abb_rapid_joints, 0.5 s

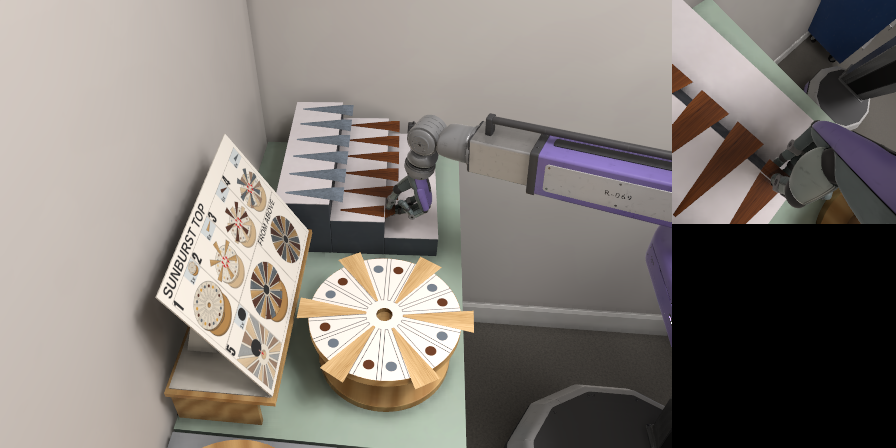R joints 23 85 101 2 -77 151, 646 -249 123, 71 3 -71, -70 -8 -71, 2, tips 15 38 122, 24 59 122, 7 52 123, -8 31 78, -19 32 71. Torso joints 691. Base. Camera 602 826 1109, 12 -71 -69, -99 -13 -4
MoveAbsJ [23.5,85.3,100.8,1.9,-77.1,151.4], vmax, fine, tool0;
g_MoveTo 2.4;
Set_thumb [15.4,38.2,122.2];
Set_index [23.7,59.1,122.2];
Set_middle [6.6,52.1,123.4];
Set_ring [-8.3,31.5,78.5];
Set_little [-18.6,32.1,70.9];
Set_torso [691.1];
Set_base [0.0,0.0,0.0];

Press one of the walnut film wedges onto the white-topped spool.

g_MoveTo 0.1;
Set_thumb [15.5,38.4,122.0];
Set_index [23.7,54.3,120.8];
Set_middle [6.5,50.6,123.0];
Set_ring [-8.3,31.3,78.2];
Set_little [-18.3,32.2,71.2];
